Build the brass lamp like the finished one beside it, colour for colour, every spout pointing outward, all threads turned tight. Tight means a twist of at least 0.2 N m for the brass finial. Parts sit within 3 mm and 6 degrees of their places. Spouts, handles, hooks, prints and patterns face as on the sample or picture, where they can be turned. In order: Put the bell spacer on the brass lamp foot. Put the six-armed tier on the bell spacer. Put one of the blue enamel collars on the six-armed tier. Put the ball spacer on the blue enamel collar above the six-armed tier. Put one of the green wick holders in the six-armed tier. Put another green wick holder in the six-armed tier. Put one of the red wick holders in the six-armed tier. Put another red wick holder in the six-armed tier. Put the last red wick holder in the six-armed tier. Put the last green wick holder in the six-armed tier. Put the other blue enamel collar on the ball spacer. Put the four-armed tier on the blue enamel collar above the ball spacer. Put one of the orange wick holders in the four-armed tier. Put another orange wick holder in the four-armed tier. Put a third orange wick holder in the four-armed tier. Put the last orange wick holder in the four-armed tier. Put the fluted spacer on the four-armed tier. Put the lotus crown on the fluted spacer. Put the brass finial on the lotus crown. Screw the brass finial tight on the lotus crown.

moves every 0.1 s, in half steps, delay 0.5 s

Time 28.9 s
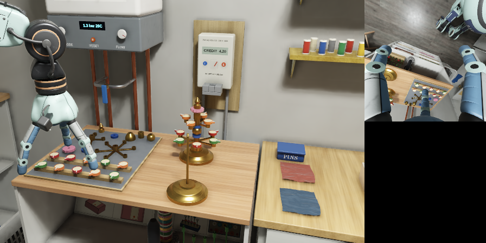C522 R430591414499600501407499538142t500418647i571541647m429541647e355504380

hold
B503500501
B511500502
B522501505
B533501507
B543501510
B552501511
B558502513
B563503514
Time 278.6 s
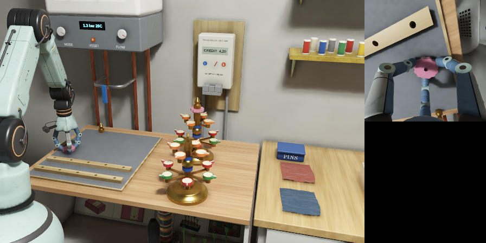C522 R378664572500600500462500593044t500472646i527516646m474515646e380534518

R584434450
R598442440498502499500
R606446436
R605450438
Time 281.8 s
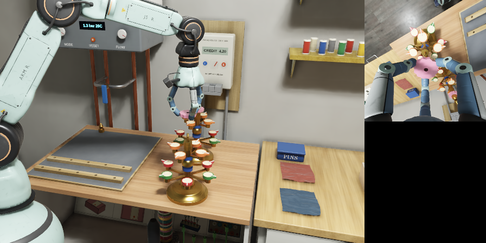C522 R500597499499600501469499595044t500472646i527516646m474515646e419517474

R501540498
R501548498
R501546498500498500500
R501536498
R500526500
R500518500
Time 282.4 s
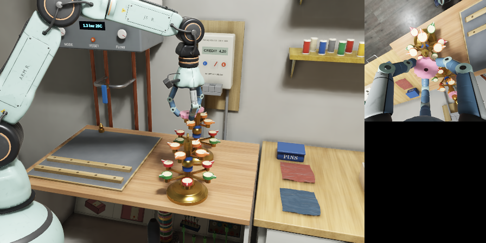C522 R500598499500600501469499595044t500472646i527516646m474515646e420517474

R500510500
R500504500
hold
hold
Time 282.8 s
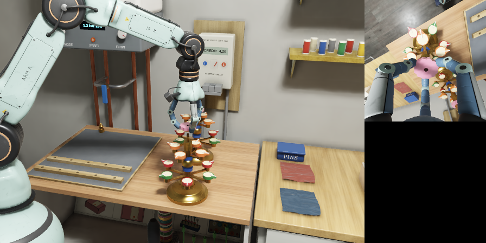C522 R501608498499600501468499595044t500472646i527516646m474515646e422519475

hold
R500514500
R500526500
R500528500
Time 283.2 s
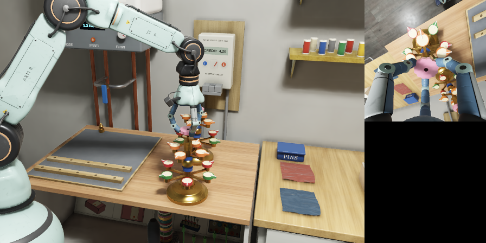C522 R501610498500600501468499595044t500472646i527516646m474515646e422519475

R500522500
R500512500
hold
hold
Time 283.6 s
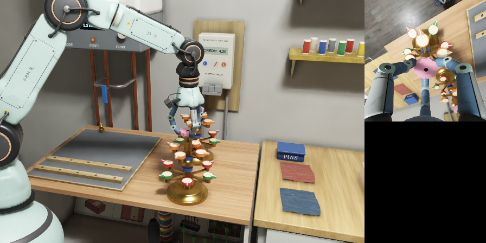C522 R501613498499600501468499595044t500472646i527516646m474515646e423520476

R500500500t500508497i490495497m510495496
Rt500499500i499500500m501500500
Rt500498500i502501500m498501500
Rt500496500i503502500m497502500
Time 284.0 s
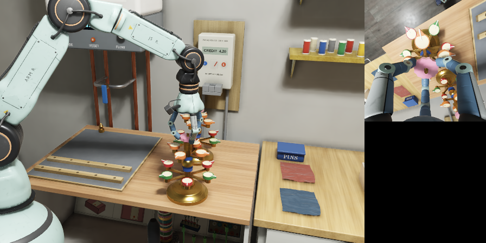C522 R501617498500600501468499595044t500472646i527516646m474516646e424521476

Rt500492500i506503500m494503500
hold
Ri502501500
Rm499500500
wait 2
R498474499i500499500
R492450504501502498500
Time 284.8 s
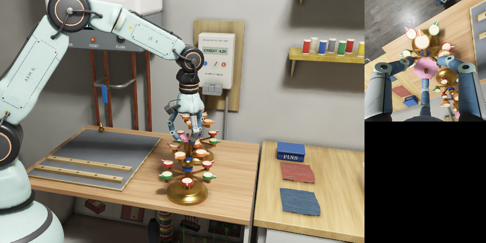C522 R501617498500600501468499595058t500464647i532519646m468518647e424521476

R463446521503508497500
R439458537503510497500
R453476528503506499500
hold
R500502500
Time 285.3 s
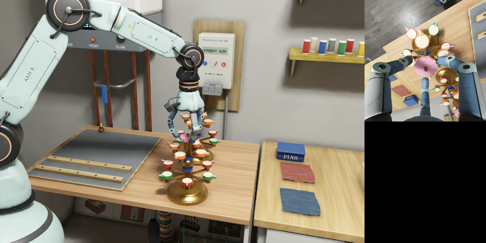C522 R501613498500600501468499595060t500462647i533519646m467519647e424520476

hold
hold
Rt500494502i505503502m495503502
Rt500482504i518510504m482510504
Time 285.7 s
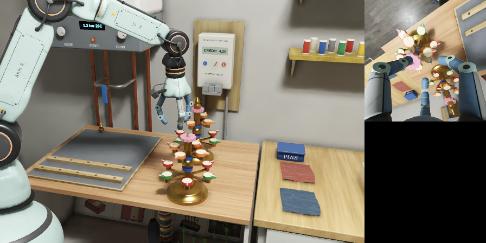C522 R491606504502600503473498596060t500462647i533519646m467519647e414515475

Rt500469502i529517502m473516502
Rt500466499i529517499m468519498
Rt500474496i523513496m477514496
hold
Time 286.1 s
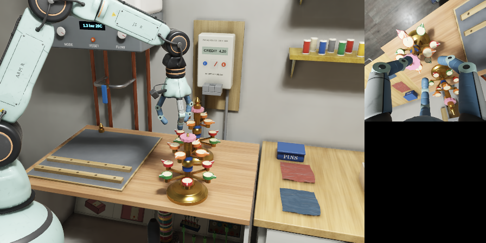C522 R491606504501600503473498596060t500462647i533519647m467519647e414515475

Rt500493498i506504498
hold
Rt500499500
hold
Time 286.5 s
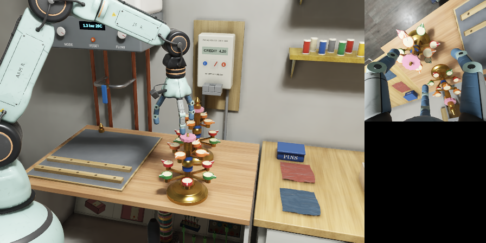C522 R492606504501600503473498596128t500428649i562536649m438536649e414515475

R499500502t500506500i495497500m505497500
R492504512501502498500t500513500i490494500m510494500
R484508522501504498500t500512500i490494500m510494500
R477510530503504499500t500510500i491495500m509494500
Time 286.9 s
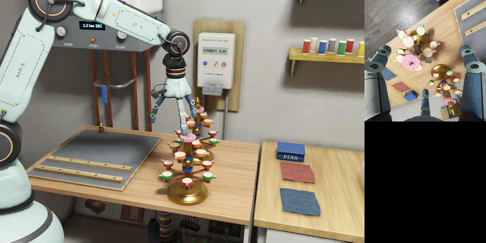C522 R492606504501600503473498596142t500417646i571541647m430541647e414515475

R473512535503506499500t500506500i491495500m509494500
R470516540503506499500t500505500i491494500m510494500
R465518547503506497500t500505500i491494500m510495500
R460520550505508497500t500506500i491494500m510495500
R458520549505510497500t500507500i490495500m510494500
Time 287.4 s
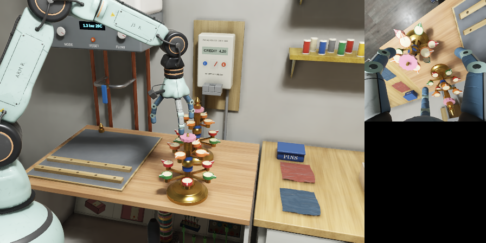C522 R490607506502600503475498597127t500429647i562536647m439536647e413514476

R456520549505510497500t500508500i490495500m510494500
R455522552505510497500t500509500i490495497m510494496
R453522552505510497500t500509500i490494493m510494491
R453522552505512497500t500508500i490494490m511494487
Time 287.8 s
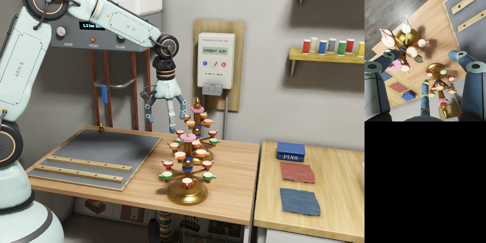C522 R483610515504600504479496598105t500436647i552530647m449529647e409514477

R452522549507512498500t500510497i489494489m510494490
R452524549507512498500t500512492i490494492m509495494
R450524549508512496500t500512489i491495495m509495497
R449524551508514496500t500512489i492495498m510494499
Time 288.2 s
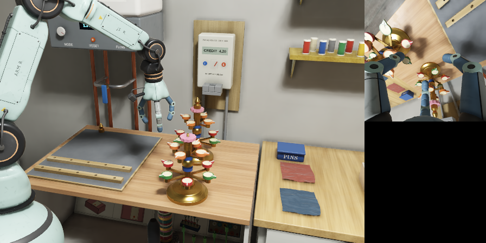C522 R474615526506600507486494599081t500446647i540523646m461522646e405513480

R450522549508514496500t500510493i489494499m511494499
R452522549509516499500t500508497i491495500m504497500
R453524547509516499500t500506499i496497500m504497500
R453524547509516497500t500505500i497498500
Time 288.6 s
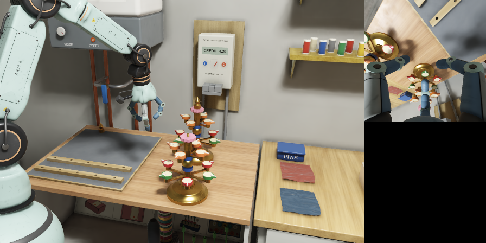C522 R464620537509599510495490599053t500458644i527516634m474515634e402513482

R450522549509516497500t500505500
R450522549511516497500t500507500
R450524549511516497500t500506500m501500500
R450524549511516497500t500506500
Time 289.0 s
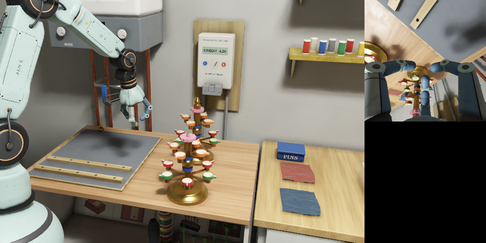C522 R453625547513598514506485599027t500472633i516509633m485509633e399513485

R451524547511516499500t500501499i498499499m502499499
R451524547511516499500t500503498i495497497m505497497
R452522549511516497500t500502500i500501500m500501500
R452522549511516497500i501501501m499501501
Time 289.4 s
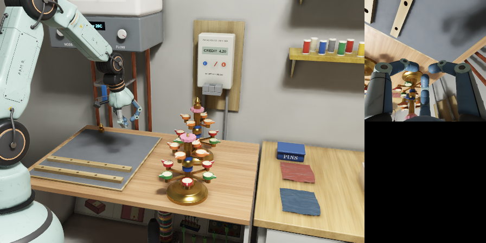C522 R443630558518597519518478596019t500479633i513508633m486507633e396515489

R450524549511516499500
R450524549511516499500
R451524547511514499500
R450524549511514499500
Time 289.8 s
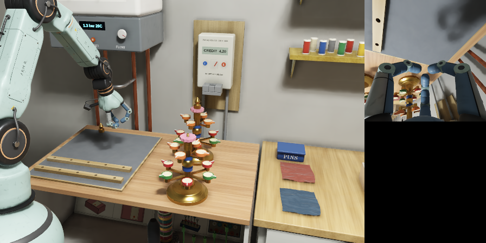C522 R432635568522595523529471591013t500483632i512507632m488507632e394517495

R452522549511514499500
R452522549511512499500
R452524549510512501500
R452524549510510501500
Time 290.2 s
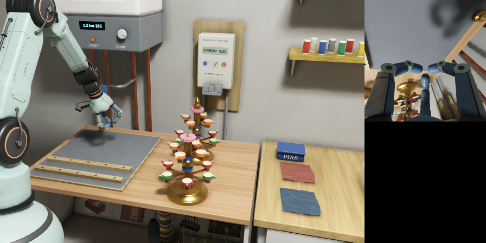C522 R422640579527592527539464585013t500485633i512507633m488508633e390521502

R454522550508510501500
R456522551508510501500
R463520553508508501500
R470516558508508501500
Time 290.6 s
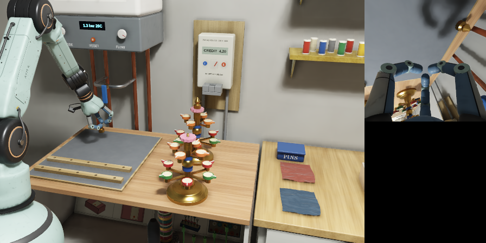C522 R412645590531590531546457577013t500485633i512507633m488508633e386527510

R479512556506506500500
R489508553506506500500
R498504550506506500500
R506502546504504499500
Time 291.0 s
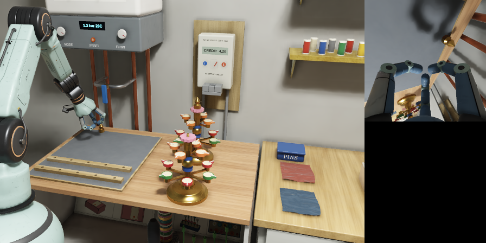C522 R402650600533588534553453571013t500485633i512507633m488508633e381534518

R511498537504502499500
R513496530504502499500
R515496524
R515496520502502501500
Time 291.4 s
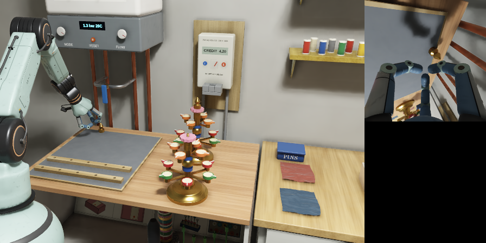C522 R397653613535586536556450565013t500485633i512507633m488508633e378542525

R511498512502502501500
hold
hold
hold
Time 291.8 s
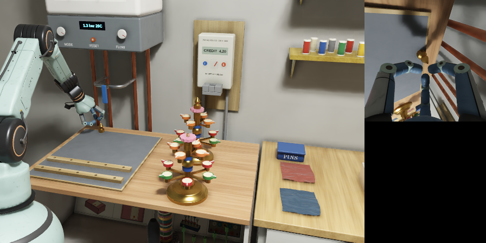C522 R399652621536585538558448562013t500485633i512507633m488508633e378547528

Ri499499503m501499503
hold
Ri500499503m500499503
Ri501501504m499501504
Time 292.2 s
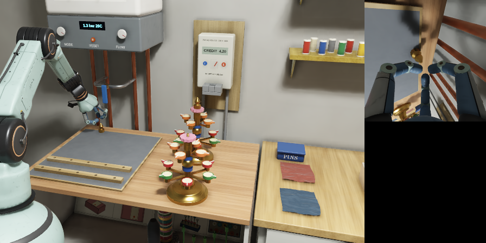C522 R401652624537585538559447561013t500485633i512507633m488508633e379549529

Ri502501504m498501504
Ri503502504m497502504
Ri503502504m497502504
Ri504502504m496502504
Ri504502504m496502504
Ri504502504m496502504
Ri504502504m496502504
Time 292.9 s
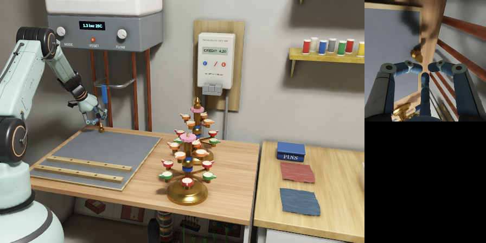C522 R401652624537585538559447561015t500485633i514508639m486508639e379549529

Rm498502502
R500502500i501501501m499501501
R500518500
R498536499501500498500
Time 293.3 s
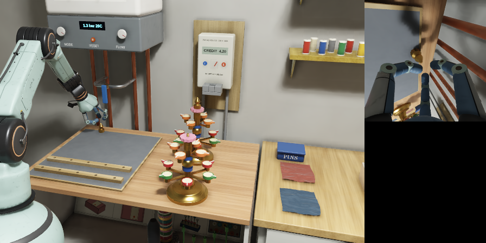C522 R401652624537585538559447561022t500485633i518510644m482510644e379549529

R499544502
R501544503503500499500
R505534504
R505524504
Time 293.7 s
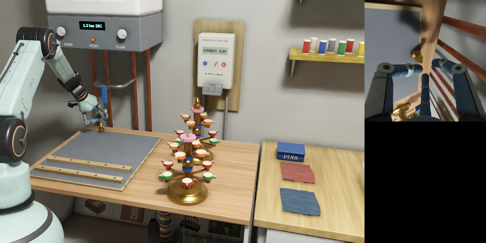C522 R401652624537585538559447561026t500486633i521512647m479512647e379549529

hold
R502504501
hold
hold
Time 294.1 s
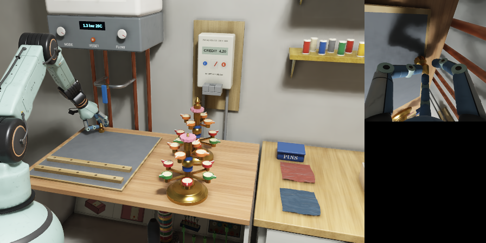C522 R401662624538584539558446561026t500485633i521512647m479512647e379554532

hold
Ri493496501m507496501
Ri494496501m506496501
Rt500499500i494496501m506496501
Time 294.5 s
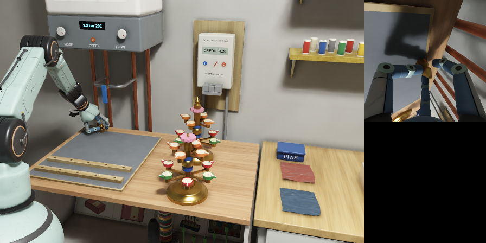C522 R402663625538584539558446561026t500487632i521512647m479512647e379556533

Ri492495499m508495499
Ri491495498m509495498
Ri490495497m510494497
Ri489494496m510494496
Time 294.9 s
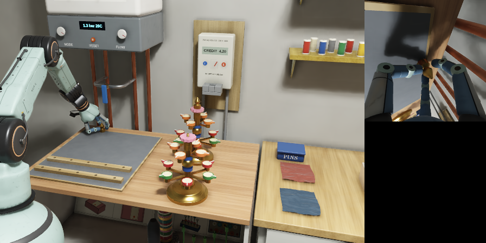C522 R402663625538584539558446561023t500486632i519511648m481511648e379556533

Rm510494496
hold
hold
Rm509496496
